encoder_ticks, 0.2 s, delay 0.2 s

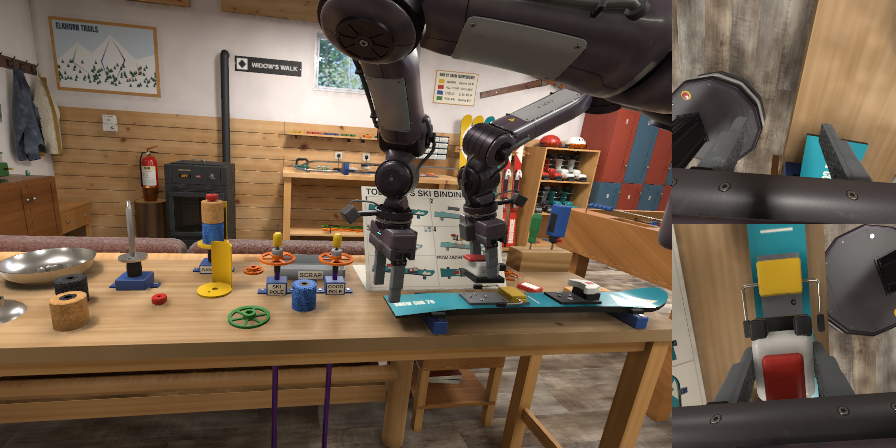R joints 106 -5 -121 85 -73 23 105, 432 -3 128, -8 -23 -97, -94 33 0, 49. L joints 111 56 -127 111 -67 4 -142, 433 272 123, 0 0 -100, 97 -25 0, 68. Torso joints 782. Base. Camera -33 643 385, 85 -46 -24, -46 -88 6
3252,1989,672,3009,1214,2308,3242,49,3310,2683,597,3316,1283,2090,435,68,782,0,0,2048

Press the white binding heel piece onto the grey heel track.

3253,1991,673,3013,1214,2307,3243,40,3310,2682,598,3318,1283,2090,438,68,782,0,1,2049
